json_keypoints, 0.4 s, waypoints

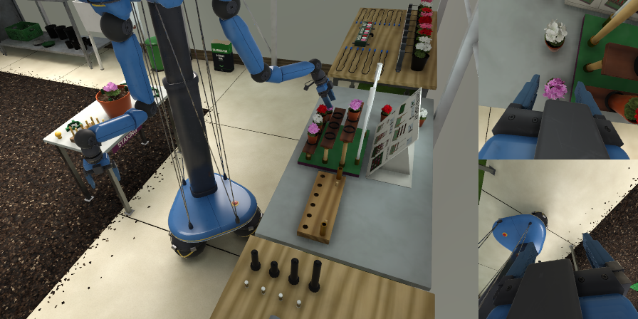R 266 -451 165, 0 0 -100, 0 -100 0, 94. L 118 746 118, 34 34 -88, 70 -71 0, 72. Base. Camera 1402 -206 1097, -72 22 -66, 36 93 -8
{"right": {"points": [265.8, -450.7, 285.3, 265.8, -393.7, 165.3, 265.8, -507.7, 165.3]}, "left": {"points": [77.5, 706.0, 222.9, 150.9, 713.7, 117.7, 86.1, 779.2, 117.6]}, "base": [0.0, 0.0, 0.000]}

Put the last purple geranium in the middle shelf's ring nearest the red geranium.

{"right": {"points": [265.9, -450.5, 285.1, 265.9, -393.5, 165.1, 265.9, -507.5, 165.1]}, "left": {"points": [77.6, 705.2, 161.7, 149.4, 714.4, 56.3, 87.3, 777.1, 56.4]}, "base": [-0.1, -0.1, 0.000]}
